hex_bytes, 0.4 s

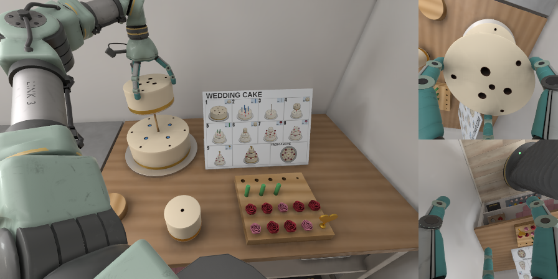R 503 248 -53, 0 100 0, -74 0 67, 142, tips 0 -82 147, 71 41 147, -71 41 147. L -207 296 641, 0 100 1, -74 0 67, 142, tips 0 83 144, 72 -42 144, -72 -42 143. Base. Head 42 40. Camera 606, 0 65 76, 100 0 0

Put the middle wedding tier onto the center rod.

8008008008008008000008008008008008008008008008008067F28B07F77F680E0C6800800800800800800800800800800800800800800
